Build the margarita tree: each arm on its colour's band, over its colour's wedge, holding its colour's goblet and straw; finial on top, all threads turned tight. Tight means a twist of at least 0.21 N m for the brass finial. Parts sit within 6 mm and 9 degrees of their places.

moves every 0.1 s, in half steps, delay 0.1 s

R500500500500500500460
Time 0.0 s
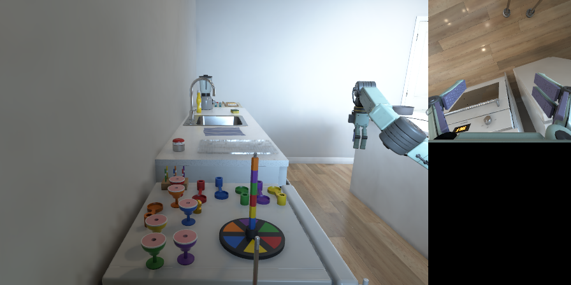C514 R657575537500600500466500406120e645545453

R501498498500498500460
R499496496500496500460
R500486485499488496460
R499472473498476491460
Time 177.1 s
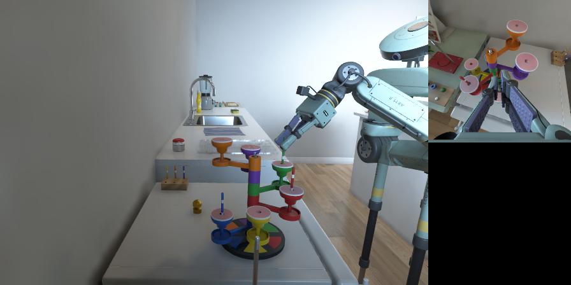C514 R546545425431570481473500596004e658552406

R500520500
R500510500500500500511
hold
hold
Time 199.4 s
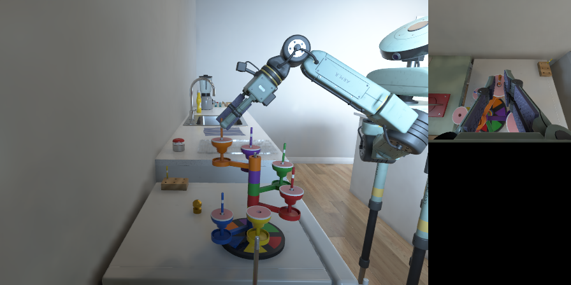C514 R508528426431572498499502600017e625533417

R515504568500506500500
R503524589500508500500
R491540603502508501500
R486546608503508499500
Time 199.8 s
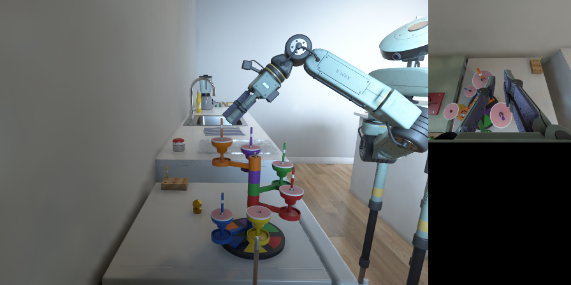C514 R510529439430572500502502600017e626533417

R474546605503508499500
R460544596500508500500
R444546588500508500500
R433546582502508501500
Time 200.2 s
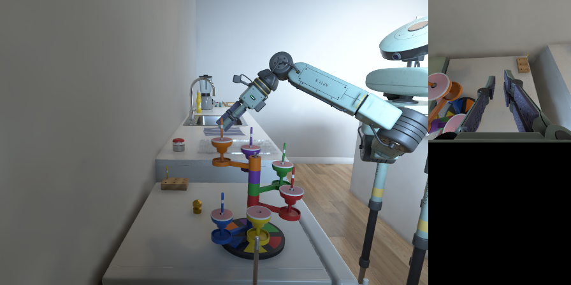C514 R503540464431572505508502600017e615534421

R425546581502506501500
R423546574501506503500
R419548568501508503500
R416552560501508503500
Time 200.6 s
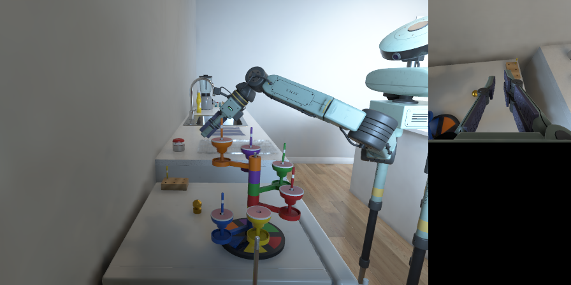C514 R487550481431572509514501599017e599537431

R413556555499508502500
R410560554499508502500
R411558550501508503500
R411558550501508503500
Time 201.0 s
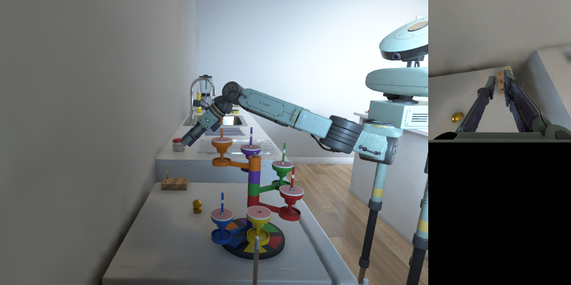C514 R468562493431572513520500598017e584544444

R420558543501506503500
R436556536501504503500
R456548522
R474536512499502502500
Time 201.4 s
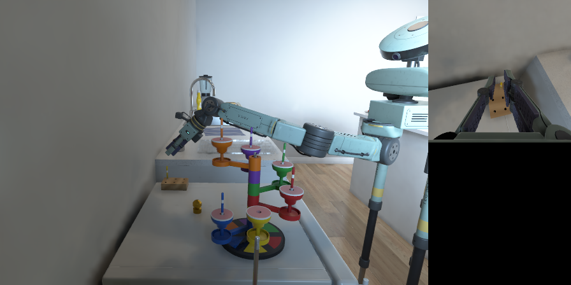C514 R454573502432571517524500597017e576550455

R489520500
hold
R499502497
hold
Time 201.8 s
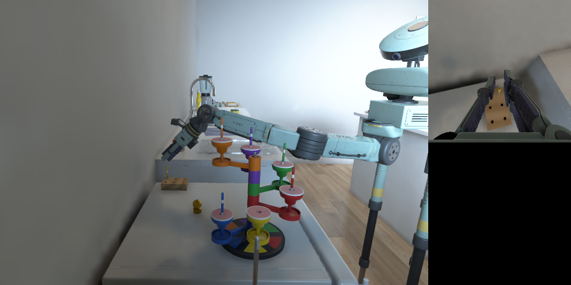C514 R451578503431571517525500597017e574553457

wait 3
R502508501
R502518501
R500536500501500498500
R500550500
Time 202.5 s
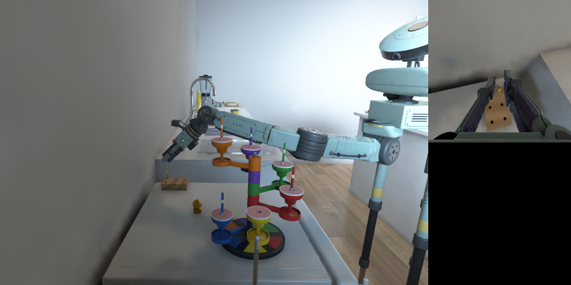C514 R451581503431571517524500597017e574554457

R500556500
R501548498
R500532500
R502516501
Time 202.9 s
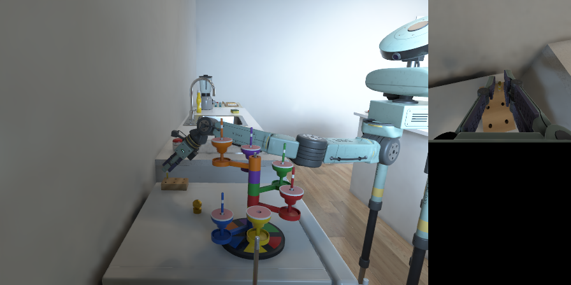C514 R451592503432571517524500597017e574559455

hold
R500500500
hold
R500500500500500500483
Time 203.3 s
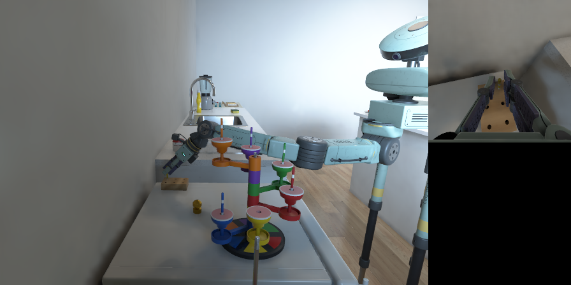C514 R451593503432571517524500597017e574560455

hold
hold
hold
hold
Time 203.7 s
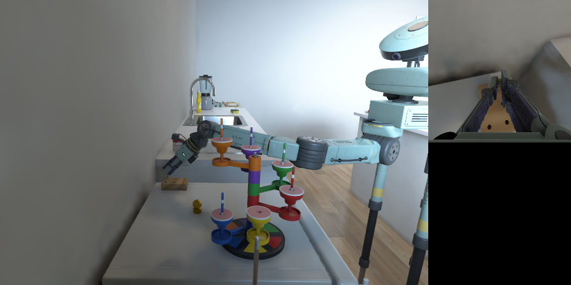C514 R451593503432571517524500597005e575560455

hold
hold
hold
hold
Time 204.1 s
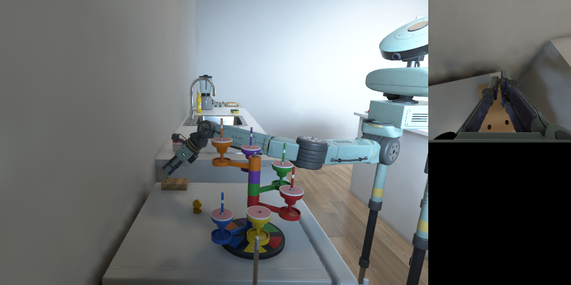C514 R451593503432571517524500597004e575560455

hold
R500498500
R500494500
R500484500
R500474500
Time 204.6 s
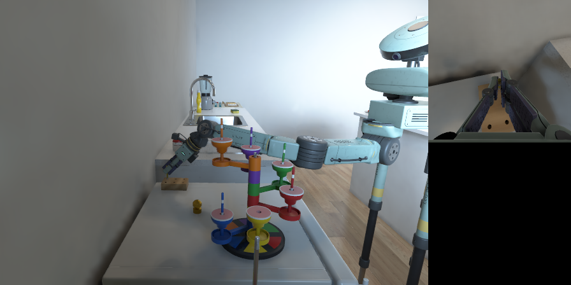C514 R451592503432571517524500597004e575559455

R500460500
R501450503
R509444503
R521440506
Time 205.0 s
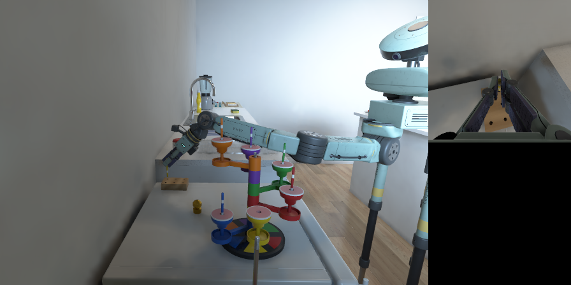C514 R452583504432571517524500597004e574555456

R543430512
R563422521
R578418525
R586416528
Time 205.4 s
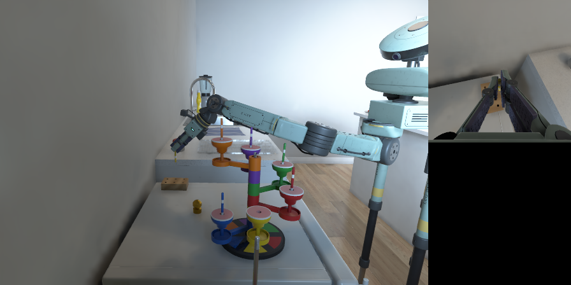C514 R464565507431571517524500597004e580544450

R590414529e536454471
R590416529
R590414527
R589416524e524472488
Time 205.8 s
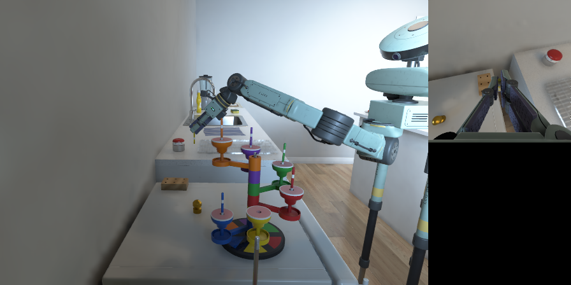C514 R484547513431571517524500597004e588534445

R585428508e521486482
R578440486e523498472
R568456448e529516457
R560472418e544526439
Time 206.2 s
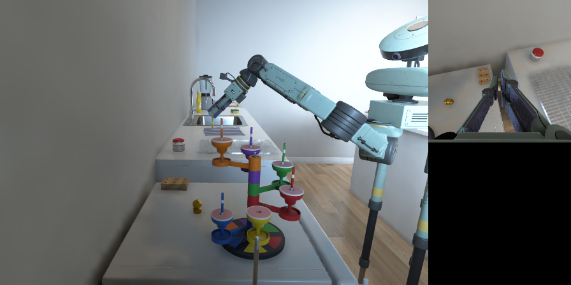C514 R501533511431571517524500597004e593533438

R554486394
R552490387
R552492383
R552492383
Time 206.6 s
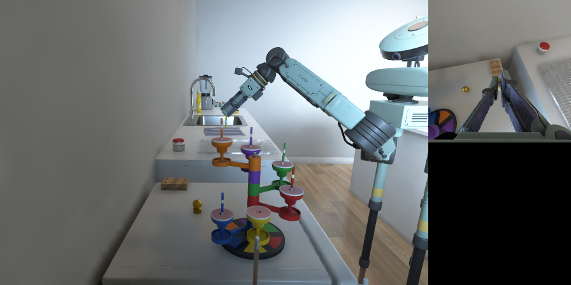C514 R511531490431571517525500597004e603537427

R552494383e577522448
R553492381
R552490383
R553492381
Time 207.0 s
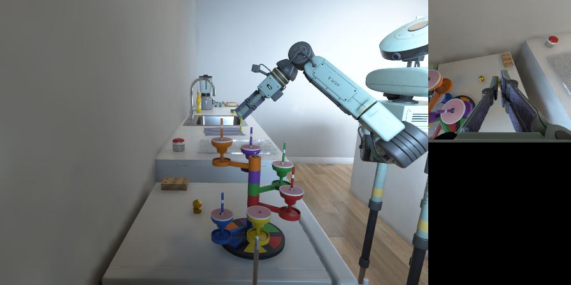C514 R522529466431571517525500597004e619542416

R552494383
R553492381
R549494384
R544500388
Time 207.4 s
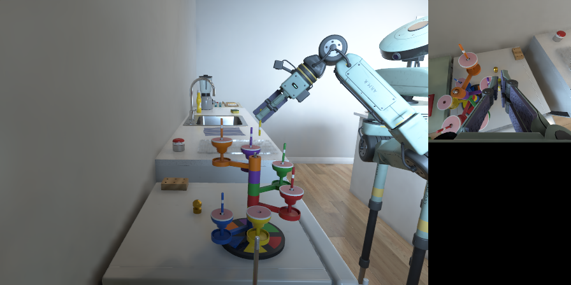C514 R535527437432571518525500597004e636550408

R528512389
R507528394
R482548399
R465564404
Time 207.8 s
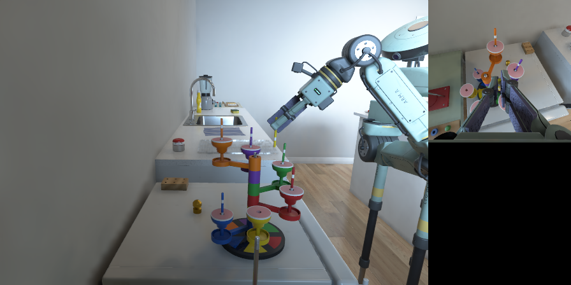C514 R538531417432571518525499597004e641553407

R456570407
R453572408
R456570418
R462564430
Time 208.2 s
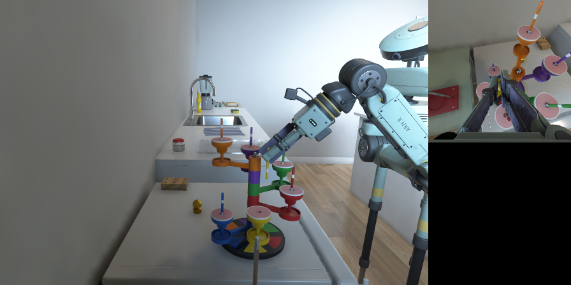C514 R529546397432571518525499597004e638560407

R473554452
R486536474
R493520489
R497508497
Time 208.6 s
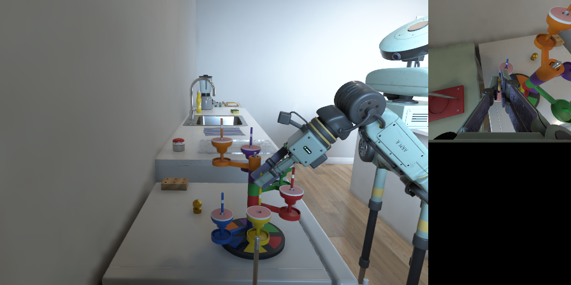C514 R525556388432571518525500597004e634565407

hold
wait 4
R500502500
R500506500502500501500
R500512500503500499500
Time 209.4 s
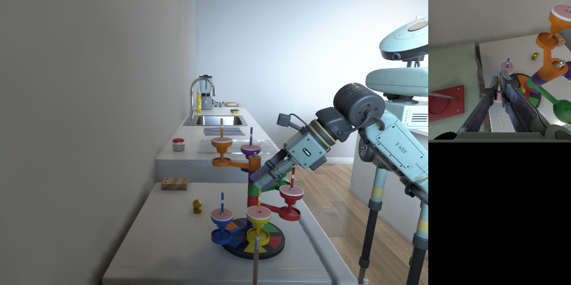C514 R524557388432571517524500597004e634565407

R500516500504500500500
R500518500e498518499
R501522498
R500526500
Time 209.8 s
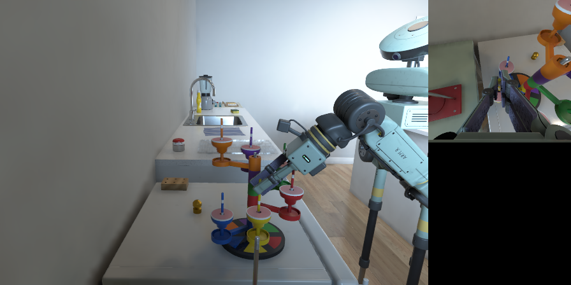C514 R524560388432571519524497597004e634569407

R500526500
R500518500
R500510500501500498511
hold
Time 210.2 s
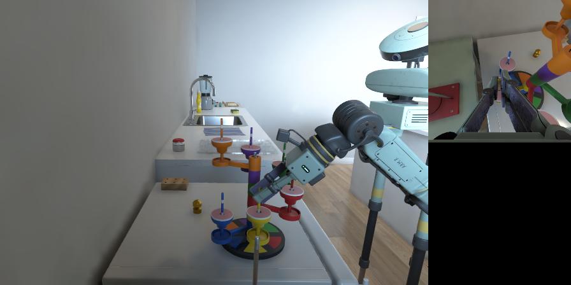C514 R524565388432571519524497597004e635571407

hold
hold
hold
hold
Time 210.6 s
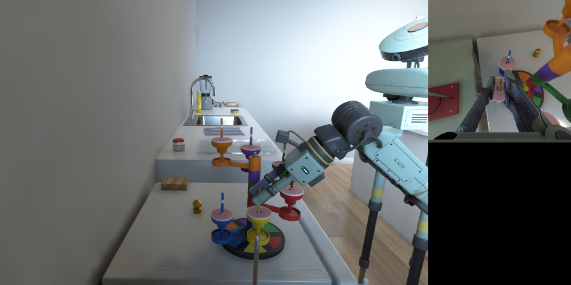C514 R524565388432571519524497597017e635571407

hold
hold
hold
R503498499
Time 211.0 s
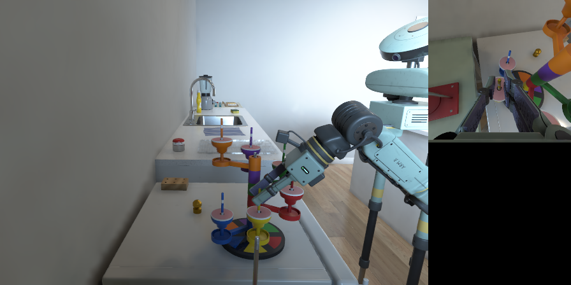C514 R524565388432571519524497597017e635571407

R507494498
R515482495
R520468492500498500500
R511450493498492499500
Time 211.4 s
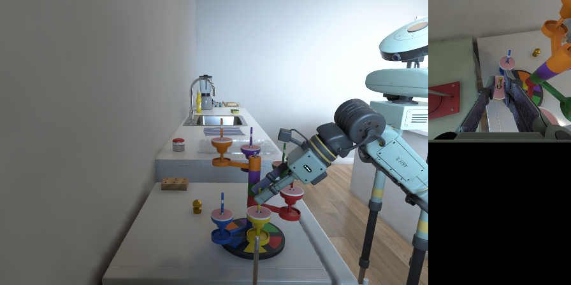C514 R526564387432571519524497597017e636570407

R494436493499484497529
R465424498500472496500
R437416502500464496500
R418416508498460495500
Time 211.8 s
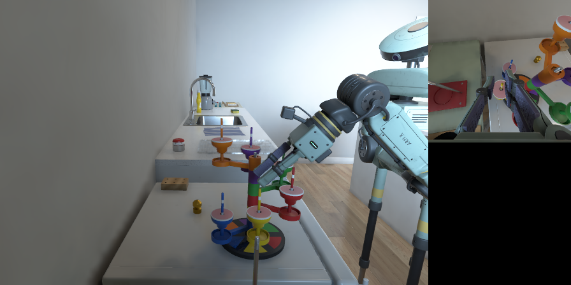C514 R523548386432573508509497600028e630554409

R413422515498458495500
R414438536498460495500
R415456558499464497500
R417478574499470497500
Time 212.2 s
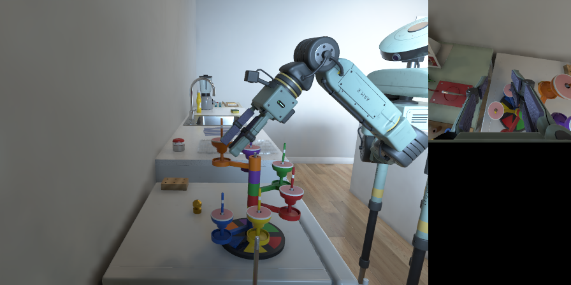C514 R507534390435576491483498599046e617540418

R417492586499474497500
R418498595499474497500
R418498600499474497500
R421498599501476498500
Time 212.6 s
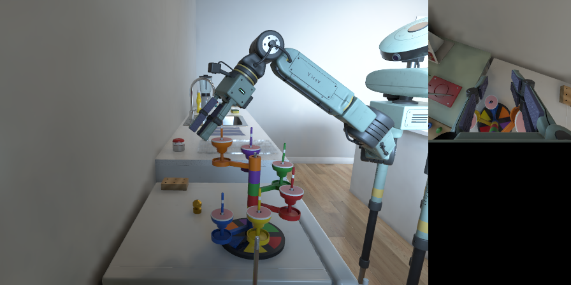C514 R489531407440577478463498593046e601533431

R426504596501476498500
R442522587501474498500
R464544574501476498500
R490574560501476496500e483536494
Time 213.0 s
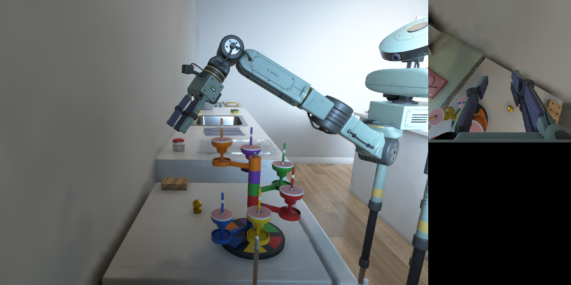C514 R473534430448579467445499583046e584530454

R512598549501474496500e501550458
R527612542501474496500e507556447
R534616540503474497500
R534616540503474497500
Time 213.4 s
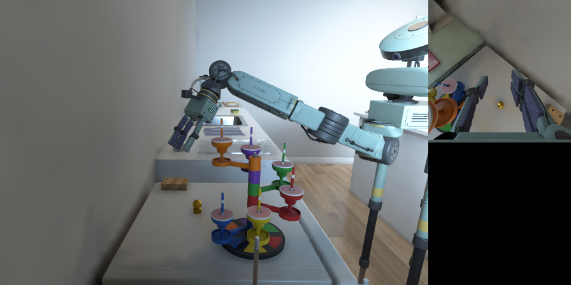C514 R476555440457580458430500571046e585541445

R533616538504476495500
R530610535504478495500
R526600529503480497500
R516574521503488499500
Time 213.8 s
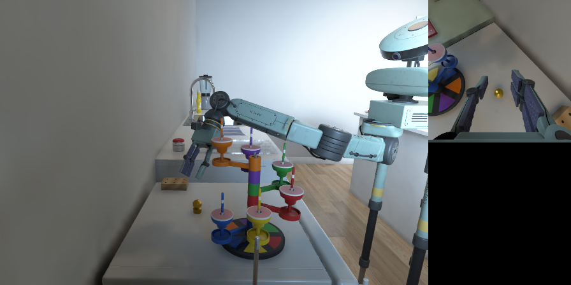C514 R483579448466581453419500558046e584552441

R510552512501494498500
R505528504501496498500
R501512503
hold
